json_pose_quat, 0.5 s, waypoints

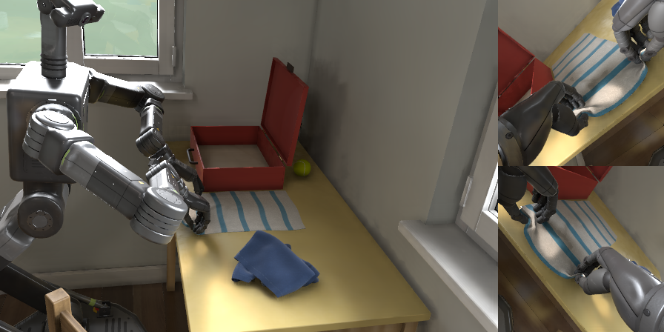R 387 -86 15, 0 0 -100, 94 35 0, 0, tips 16 46 122, 22 57 126, 5 53 124, -12 51 122, -28 53 110. L 384 84 14, 6 -1 -100, -99 15 -6, 19, tips 16 -36 120, 21 -67 123, 4 -72 124, -13 -74 122, -28 -76 110. Base. Camera 225 -1330 818, 22 88 -43, 97 -21 8
{"right": {"position": [0.387, -0.086, 0.015], "rotation": [0.001, 0.571, 0.821, 0.002], "gripper": 0.000, "thumb": [0.016, 0.046, 0.122], "index": [0.022, 0.057, 0.126], "middle": [0.005, 0.053, 0.124], "ring": [-0.012, 0.051, 0.122], "little": [-0.028, 0.053, 0.110]}, "left": {"position": [0.384, 0.084, 0.014], "rotation": [0.021, -0.652, 0.757, -0.023], "gripper": 0.019, "thumb": [0.016, -0.036, 0.120], "index": [0.021, -0.067, 0.123], "middle": [0.004, -0.072, 0.124], "ring": [-0.013, -0.074, 0.122], "little": [-0.028, -0.076, 0.110]}, "base": [0.000, 0.000, 0.000]}

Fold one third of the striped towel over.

{"right": {"position": [0.388, -0.086, 0.015], "thumb": [0.021, 0.080, 0.101], "index": [0.019, 0.033, 0.114], "middle": [0.005, 0.046, 0.120], "little": [-0.027, 0.053, 0.110]}, "left": {"position": [0.389, 0.084, 0.011], "rotation": [0.023, -0.652, 0.757, -0.025], "gripper": 0.000, "thumb": [0.018, -0.052, 0.117], "index": [0.020, -0.052, 0.121], "middle": [0.004, -0.059, 0.123], "ring": [-0.013, -0.060, 0.122], "little": [-0.028, -0.062, 0.110]}}
